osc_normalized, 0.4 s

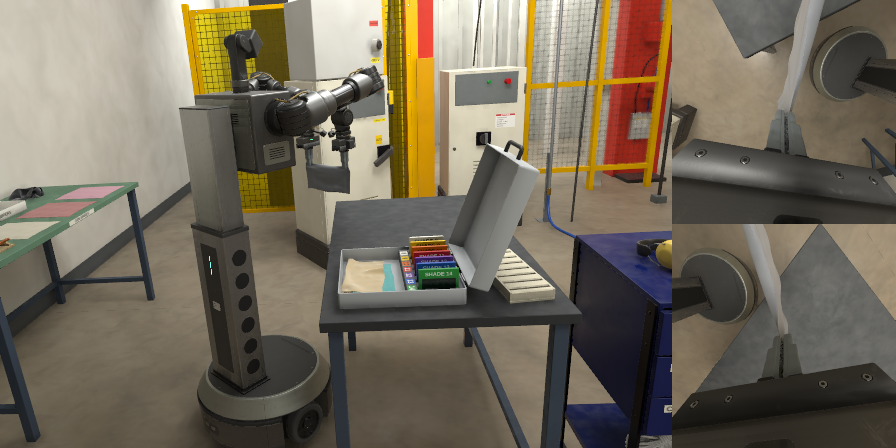R 510 -56 212, 0 -1 -100, 100 9 0, 2. L 490 149 212, 0 -1 -100, -100 -10 0, 2. Base. Camera -1078 -1586 662, 67 68 -31, 70 -72 -6

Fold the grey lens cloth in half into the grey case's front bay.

[0.002, -0.006, 0.002, 0.000, 0.000, 0.000, 0.98, -0.001, -0.002, 0.001, 0.000, 0.000, 0.000, 0.97, -0.626, -0.065, 0.336]
